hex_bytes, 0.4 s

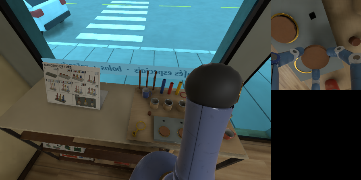R 363 612 318, 0 100 1, 87 -1 49, 51, tips 0 -35 146, 28 16 145, -29 16 145. Base. Camera 698, 0 72 70, 100 0 0

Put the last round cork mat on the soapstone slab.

5977D58BC800800800BEF800800800800800800800800800800800800
